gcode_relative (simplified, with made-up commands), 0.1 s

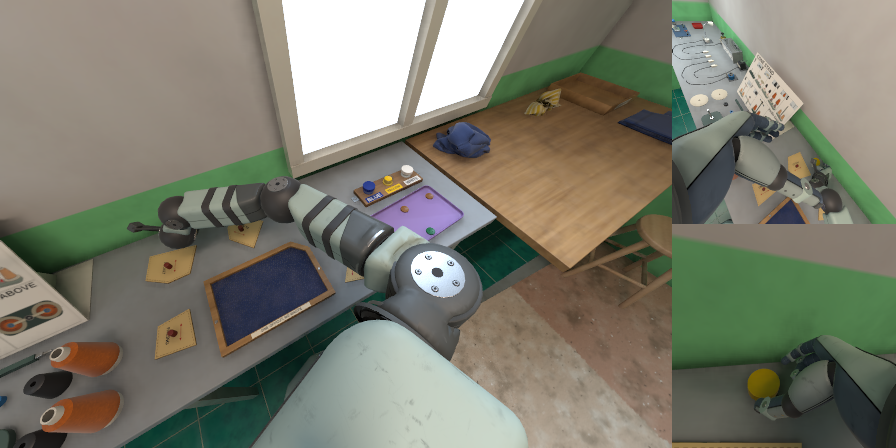R 703 -55 31, 50 35 -79, 57 -82 0, 36, tips 13 6 105, 12 73 105, 6 37 62, -8 34 55. L 467 126 505, 48 -68 -56, -56 -73 40, 81, tips 13 10 103, 18 -89 104, 3 -89 105, -11 -90 102. Base. Head -50 54. Camera 102 -55 586, 37 -45 -81, -77 -64 0

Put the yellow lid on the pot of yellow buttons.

T1 G91 G1 X0.0 Y0.0 Z0.0 A0.0 B0.0 C0.0 S36.7
